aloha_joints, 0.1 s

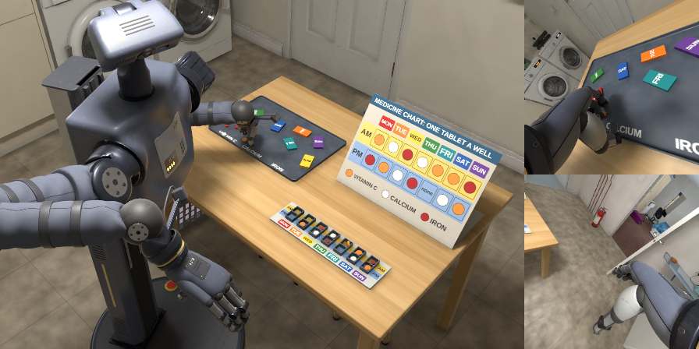R joints 35 122 -20 131 104 -54 31, 383 -380 390, 0 0 -100, 100 0 0, 96, tips 15 -12 123, 21 106 124, 4 106 125, -13 107 122, -28 104 102. L joints -47 12 36 135 -4 -93 84, 140 499 35, 1 0 -100, 21 -98 0, 11, tips 18 -29 106, 18 -66 108, 6 -43 74, -10 -40 66, -21 -39 59. Torso joints 683. Base. Camera 661 -912 1236, -24 70 -67, 95 33 0
[-0.816, 0.212, 0.620, 2.357, -0.066, -1.629, 1.466, 0.11, 0.018, -0.029, 0.106, 0.018, -0.066, 0.108, 0.006, -0.043, 0.074, -0.010, -0.040, 0.066, -0.021, -0.039, 0.059, 0.604, 2.131, -0.347, 2.281, 1.810, -0.935, 0.543, 1.00, 0.015, -0.012, 0.123, 0.021, 0.106, 0.124, 0.004, 0.106, 0.125, -0.013, 0.107, 0.122, -0.028, 0.104, 0.102, 0.683, 0.000, 0.000, 0.000]

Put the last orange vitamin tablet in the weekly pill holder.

[-0.874, 0.206, 0.704, 2.312, -0.011, -1.603, 1.527, 0.11, 0.018, -0.029, 0.106, 0.017, -0.065, 0.108, 0.006, -0.043, 0.074, -0.010, -0.041, 0.066, -0.021, -0.039, 0.059, 0.602, 2.130, -0.350, 2.281, 1.806, -0.931, 0.544, 1.00, 0.015, -0.012, 0.123, 0.021, 0.106, 0.124, 0.004, 0.106, 0.125, -0.013, 0.107, 0.122, -0.028, 0.104, 0.102, 0.684, 0.000, 0.000, 0.000]
